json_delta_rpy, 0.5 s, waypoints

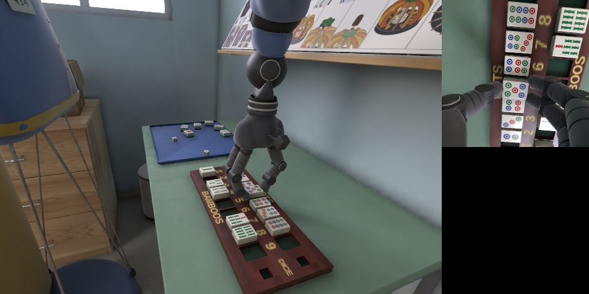R 607 -249 847, 0 0 -100, -99 -10 0, 36, tips 0 -30 177, 15 29 178, -15 28 178. Camera 405 -655 1141, 25 88 -40, 96 -26 3

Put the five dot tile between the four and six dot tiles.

{"arm": {"position": {"x": 0.4, "y": -0.5, "z": -9.1}, "rotation": {"roll": 0.0, "pitch": 0.0, "yaw": 0.9}, "grip": 0.14, "thumb": {"thumb_x": 0.0, "thumb_y": 6.3, "thumb_z": -1.5}, "index": {"index_x": 0.0, "index_y": -4.0, "index_z": -0.4}, "middle": {"middle_x": 0.0, "middle_y": -4.9, "middle_z": -1.2}}}
